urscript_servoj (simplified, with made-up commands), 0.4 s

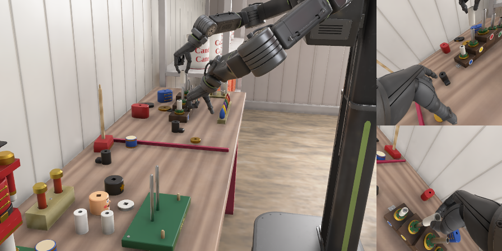R joints 64 41 -79 101 41 -65 55, 564 -133 193, -3 -2 -100, 98 18 -3, 9, tips 13 23 105, 13 52 105, 6 37 56, -8 34 50, -18 34 45. L joints 52 49 -90 113 22 -47 81, 454 99 103, -6 -27 -96, -99 17 2, 61, tips 13 10 103, 12 -89 104, 5 -36 62, -8 -34 56, -18 -33 50. Torso joints 766. Base. Camera 249 1355 507, 18 -92 -34, -98 -19 1
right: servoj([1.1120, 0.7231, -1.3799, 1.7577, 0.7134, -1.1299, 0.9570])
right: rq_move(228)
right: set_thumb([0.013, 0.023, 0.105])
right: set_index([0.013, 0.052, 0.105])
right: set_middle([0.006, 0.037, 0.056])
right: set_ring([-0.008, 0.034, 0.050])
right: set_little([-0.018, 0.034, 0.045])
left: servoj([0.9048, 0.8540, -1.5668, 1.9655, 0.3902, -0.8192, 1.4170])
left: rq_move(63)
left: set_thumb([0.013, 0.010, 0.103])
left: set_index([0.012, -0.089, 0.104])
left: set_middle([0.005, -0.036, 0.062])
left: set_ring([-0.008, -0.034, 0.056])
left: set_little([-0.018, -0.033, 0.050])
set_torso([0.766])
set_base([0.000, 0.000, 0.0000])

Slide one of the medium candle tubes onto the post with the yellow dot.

right: servoj([1.1065, 0.7256, -1.3887, 1.7548, 0.7034, -1.1149, 0.9644])
right: rq_move(255)
right: set_thumb([0.013, 0.030, 0.103])
right: set_index([0.014, 0.045, 0.104])
left: servoj([0.9057, 0.8542, -1.5667, 1.9658, 0.3914, -0.8195, 1.4164])
left: set_thumb([0.013, 0.011, 0.104])
left: set_middle([0.005, -0.037, 0.062])
left: set_ring([-0.008, -0.034, 0.055])
set_base([0.000, 0.000, 0.0001])
